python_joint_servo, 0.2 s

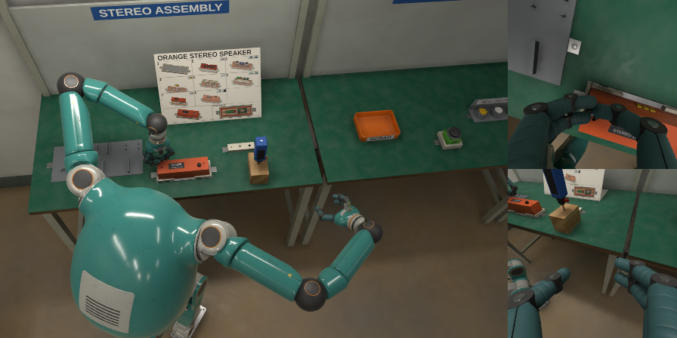R joints 144 132 -123 89 149 -71 6, 428 -506 128, 47 66 -58, 82 -57 0, 62, tips 0 -40 145, 12 39 147, -12 39 147. L joints 139 70 -102 134 -74 74 41, 362 152 64, -6 7 -100, 71 -70 -9, 0, tips 0 9 129, 12 -3 129, -12 -9 130. Torso joints 347. Base. Camera -384 -491 1591, 49 17 -86, 40 -91 5
right.servo_j([2.514, 2.310, -2.155, 1.548, 2.594, -1.238, 0.102])
right.gripper.move(0.062)
right.move_thumb(0.000, -0.040, 0.145)
right.move_index(0.012, 0.039, 0.147)
right.move_middle(-0.012, 0.039, 0.147)
left.servo_j([2.421, 1.227, -1.783, 2.331, -1.296, 1.291, 0.719])
left.gripper.move(0.000)
left.move_thumb(0.000, 0.009, 0.129)
left.move_index(0.012, -0.003, 0.129)
left.move_middle(-0.012, -0.009, 0.130)
torso.move(0.347)
base.move(0.000, 0.000, 0.000)

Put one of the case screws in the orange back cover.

right.servo_j([2.514, 2.310, -2.156, 1.547, 2.594, -1.239, 0.102])
left.servo_j([2.435, 1.206, -1.785, 2.333, -1.301, 1.309, 0.755])
left.move_thumb(0.000, 0.006, 0.127)
left.move_middle(-0.012, -0.004, 0.128)
